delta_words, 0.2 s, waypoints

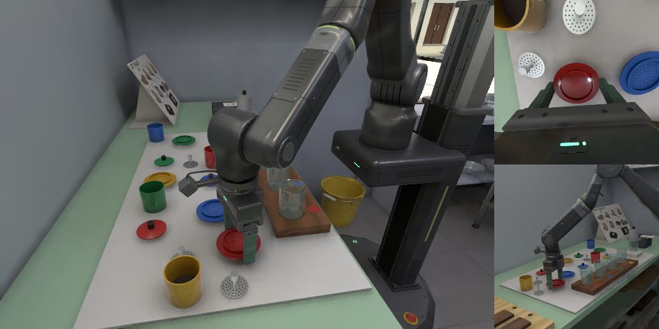R -13 379 406, 0 100 1, -42 0 91, 86. Base. Camera 409, 0 46 89, 100 -1 0

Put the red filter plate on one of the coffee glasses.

R right 6 up 42 away 5 tipaway 0 close 10 B500500500
